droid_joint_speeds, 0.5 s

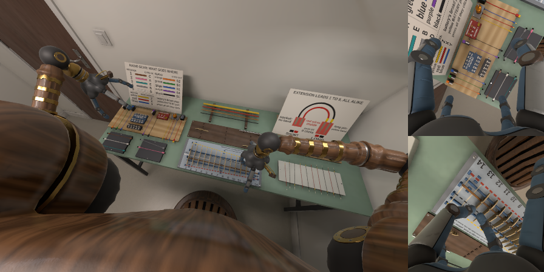R joints 54 76 -122 137 57 -80 1, 401 -165 878, 0 0 -100, 3 100 0, 9, tips 0 -14 179, 143 0 160, 0 14 179, -142 0 161. L joints 95 59 -67 103 79 -104 70, 520 633 1063, 21 -27 -94, -37 -91 18, 195, tips 0 110 179, 110 0 179, 0 -110 179, -110 0 179. Torso joints 407. Base. Camera 99 19 1635, 48 13 -87, 25 -97 0

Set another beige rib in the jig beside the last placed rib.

[0.07, -0.20, 0.27, -0.24, 0.08, -0.19, 0.91, 0.96, 0.000, 0.000, 0.000, 0.003, 0.000, -0.003, 0.000, 0.000, 0.000, -0.002, 0.000, -0.001, 0.00, 0.00, 0.00, 0.00, 0.00, 0.00, 0.00, 0.00, 0.000, 0.000, 0.000, 0.000, 0.000, 0.000, 0.000, 0.000, 0.000, 0.000, 0.000, 0.000, 0.000, 0.000, 0.000, 0.000]
